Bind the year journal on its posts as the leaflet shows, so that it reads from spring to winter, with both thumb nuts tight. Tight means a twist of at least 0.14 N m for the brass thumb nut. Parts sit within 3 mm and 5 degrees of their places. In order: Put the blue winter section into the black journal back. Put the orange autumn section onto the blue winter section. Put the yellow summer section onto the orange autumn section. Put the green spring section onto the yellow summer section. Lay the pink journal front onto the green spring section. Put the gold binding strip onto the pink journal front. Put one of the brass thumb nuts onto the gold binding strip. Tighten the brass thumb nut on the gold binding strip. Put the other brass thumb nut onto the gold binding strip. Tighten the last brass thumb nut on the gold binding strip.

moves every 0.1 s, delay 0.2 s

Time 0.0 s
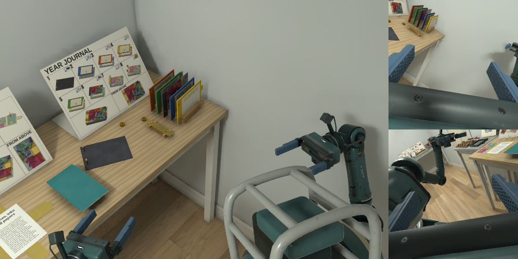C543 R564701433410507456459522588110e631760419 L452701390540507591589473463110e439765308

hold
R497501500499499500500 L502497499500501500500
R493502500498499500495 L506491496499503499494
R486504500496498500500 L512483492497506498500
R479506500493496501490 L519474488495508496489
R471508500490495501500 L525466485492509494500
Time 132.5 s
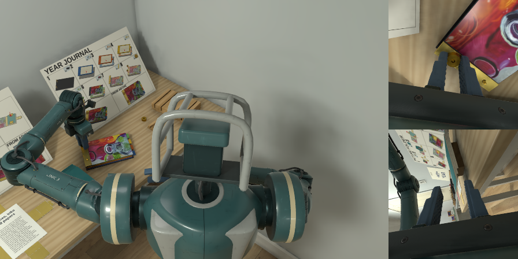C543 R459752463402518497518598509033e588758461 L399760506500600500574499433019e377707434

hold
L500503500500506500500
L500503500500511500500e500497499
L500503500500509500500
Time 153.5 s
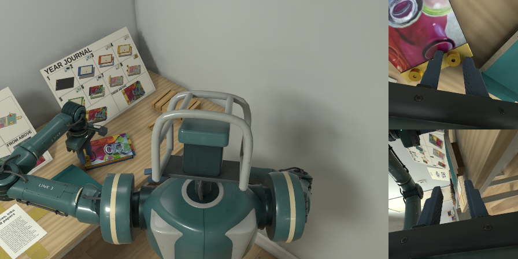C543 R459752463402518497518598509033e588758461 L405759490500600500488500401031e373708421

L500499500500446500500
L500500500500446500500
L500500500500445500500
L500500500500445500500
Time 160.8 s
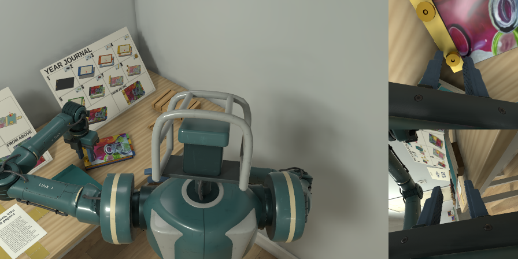C543 R459752463402518497518598509033e588758461 L405759490500600500599500488031e373708421

L500500500500446500500
L500501500500446500500
L500500500500445500500
L500500500500446500500
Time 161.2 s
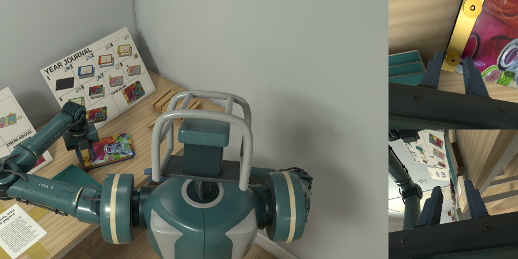C543 R459752463402518497518598509033e588758461 L405759490500600500579500561031e373707421

L500500500500446500500
L500500500500446500500
L500500500500445500500
L500500500500449500500e501496500
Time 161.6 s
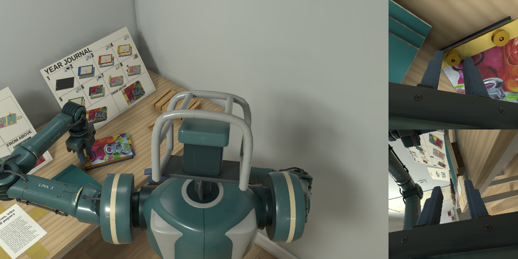C543 R459752463402518497518598509033e588758461 L405759490500600500513500599031e373707421

L500500500500468499500
L500499500500488499500
hold
L500500500500500500469
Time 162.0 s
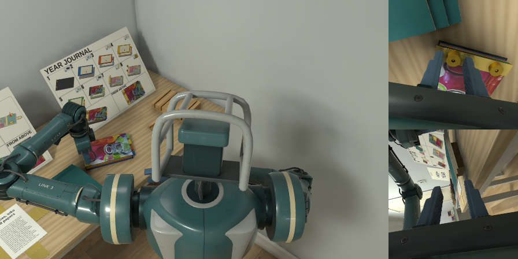C543 R459752463402518497518598509033e588758461 L405759490500600500456500590031e373706421

hold
hold
hold
hold
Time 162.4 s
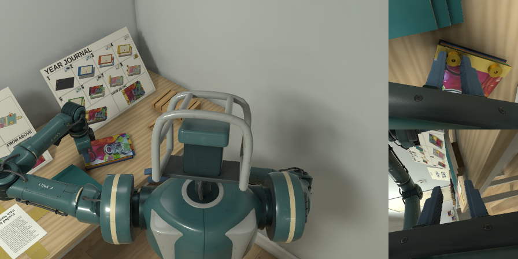C543 R459752463402518497518598509033e588758461 L405759490500600500456500590020e373706421

hold
L500501500500522500500
L500501500500544500500
L500501500500554501500
L500501500500553501500
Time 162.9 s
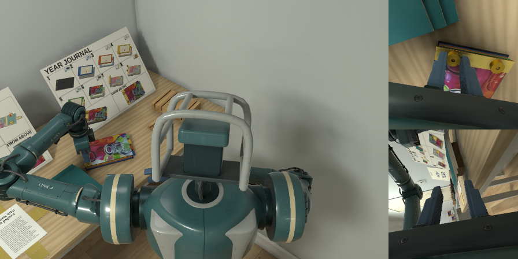C543 R459752463402518497518598509033e588758461 L405759490501600500485500599020e373707421

L500501500500554500500
L500501500500555500500
L500501500500554500500
L500501500500554500500e500498499
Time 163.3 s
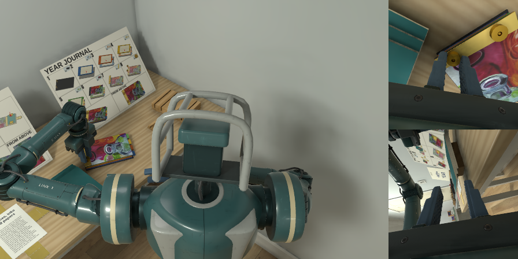C543 R459752463402518497518598509033e588758461 L405759490500600500559500581020e373707421

L500501500500554500500
L500501500500554500500
L500501500500555500500
L500501500500555500500
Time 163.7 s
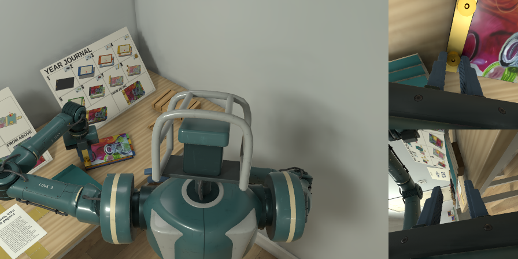C543 R459752463402518497518598509033e588758461 L405759490500600500599500516020e373707421

L500501500500555500500
L500501500500553500500
L500501500500554500500e501497500
L500501500500555500500
